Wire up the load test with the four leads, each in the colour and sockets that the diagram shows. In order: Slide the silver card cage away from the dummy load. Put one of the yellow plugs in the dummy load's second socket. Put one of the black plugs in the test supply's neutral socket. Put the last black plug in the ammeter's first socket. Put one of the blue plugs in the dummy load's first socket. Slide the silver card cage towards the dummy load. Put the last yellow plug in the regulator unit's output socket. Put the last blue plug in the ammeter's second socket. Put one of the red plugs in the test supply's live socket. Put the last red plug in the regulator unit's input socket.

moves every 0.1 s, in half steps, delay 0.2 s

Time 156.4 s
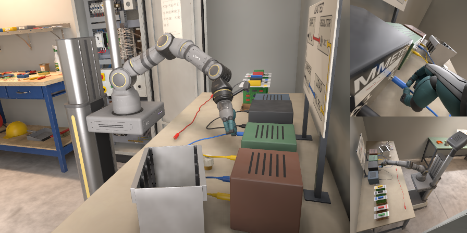C517 R543577447526596490465500406000t514531590i516545593m506537558e495512539

R522498497m500500498
Ri506476478m500500498
hold
hold
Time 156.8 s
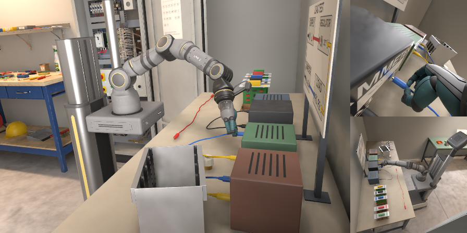C517 R543577446526596490464500407000t513532590i516545593m506537555e495513538

Rt506524482m500501498
hold
R513500500
R504500501
R497498503
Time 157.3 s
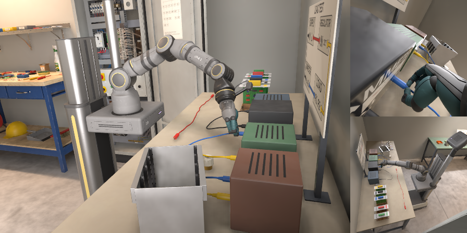C517 R544577446526596490465500407000t513532591i516545593m506538552e495513538

R495498504
hold
hold
hold
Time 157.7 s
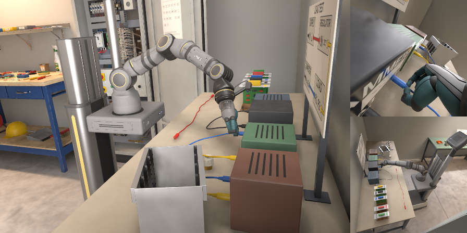C517 R544577447526596490465500406000t514532591i516545593m506538552e495511539

Rt504521484i505479481m500499501
R496492501t502509493i502492492m500499504
R492476507499498498500t500494499i499508498m499500506
R486456517499494498500t500487500i498515499m499499508
R490446547499484498500t499485501i497515500m500499506
R497456583499474498500t500491501i499509501
R506476611501468497500t500497500i500502500
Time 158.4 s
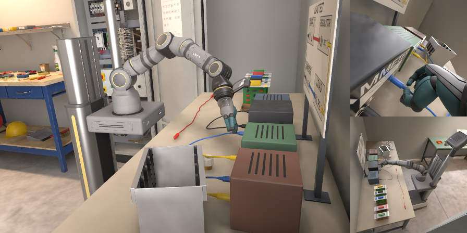C517 R542572449527596490467500405009t514524590i515555591m505537560e492506542

R512494626501466497500
R516506631501464497500
R517510633502464499500
R514508632502466499500
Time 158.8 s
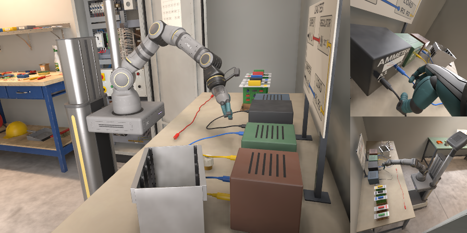C517 R543568468531595496486500401017t514519590i514560591m506536562e484494555

R512506632501466497500
R508506632501466497500
R506506632501466497500
R504506633502466499500
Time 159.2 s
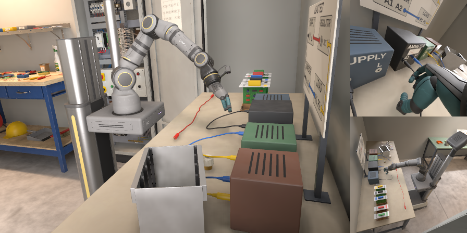C517 R546570493532595503508500400017t514519590i514560591m506536562e475488566

R504504633502466499500
R504504633501466497500
R504504633501466497500
R504504633501466497500
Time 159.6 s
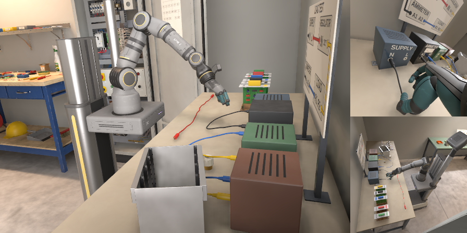C517 R547571517532594510529500404017t514519590i514560591m506536562e465484573

R504504633502466499500
R504504633502466499500
R504504633501466497500
R502506632503466497500
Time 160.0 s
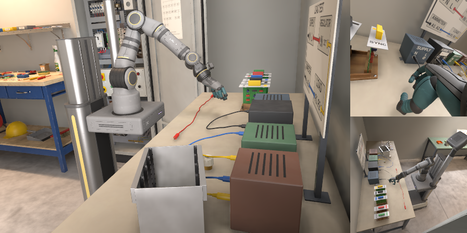C517 R547571542530594517549500413017t514519590i514560591m506536562e457484579

R500508632503466497500
R497510631504466499500
R495512631502464499500
R493514630502464499500
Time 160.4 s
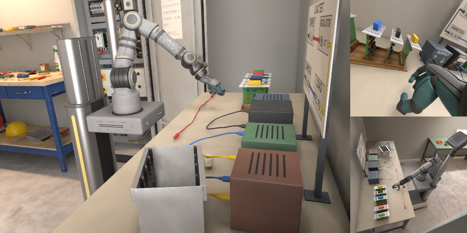C517 R548573566527593524566500425017t514519590i514560591m506536562e452484584

R493516630502464499500
R492518628504466499500
R492516620504468499500
R491514597504474499500
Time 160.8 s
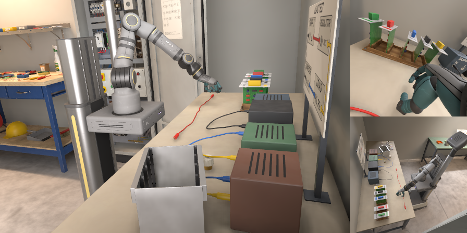C517 R546575591522593530581500441017t514519590i514560591m506536562e451486588

R493508571502480499500
R497504539502488499500
hold
R501500502
